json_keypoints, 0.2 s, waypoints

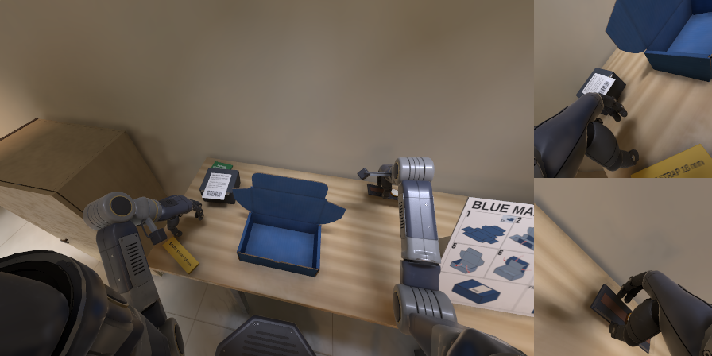R 605 -319 75, -1 -24 -97, 100 -5 0, 42, tips 15 18 124, 24 75 125, 6 75 126, -10 42 56, -22 42 51. L 370 302 67, 0 0 -100, -89 46 0, 58, tips 15 -10 124, 24 -83 126, 7 -83 125, -10 -40 66, -21 -39 60. Base. Camera 110 13 630, 65 11 -75, 16 -99 0
{"right": {"points": [606.6, -289.3, 191.0, 574.3, -316.9, 74.5, 636.3, -320.3, 74.7], "thumb": [15.4, 18.3, 124.2], "index": [23.6, 75.4, 125.2], "middle": [6.0, 75.4, 125.5], "ring": [-10.1, 42.3, 56.1], "little": [-21.8, 41.6, 51.1]}, "left": {"points": [369.9, 302.1, 187.1, 335.5, 319.5, 67.0, 404.6, 283.8, 67.2], "thumb": [14.8, -10.3, 124.3], "index": [23.7, -83.4, 125.7], "middle": [6.8, -82.7, 125.2], "ring": [-9.8, -40.4, 66.5], "little": [-21.4, -38.7, 59.5]}, "base": [0.0, 0.0, 0.000]}

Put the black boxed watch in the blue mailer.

{"right": {"points": [600.3, -255.3, 210.3, 575.3, -283.3, 93.9, 622.0, -286.0, 94.0], "thumb": [17.5, 46.2, 116.3], "index": [22.5, 61.8, 122.3], "middle": [5.5, 60.7, 120.7], "ring": [-10.3, 42.8, 55.6], "little": [-21.0, 40.4, 52.5]}, "left": {"points": [369.8, 301.0, 187.5, 335.6, 319.2, 67.4, 404.4, 282.9, 67.5], "thumb": [14.6, -10.1, 124.3], "index": [23.7, -83.6, 125.7], "middle": [6.7, -82.2, 125.2], "ring": [-10.0, -39.9, 67.4], "little": [-21.2, -38.7, 59.6]}, "base": [0.8, 0.1, 0.000]}
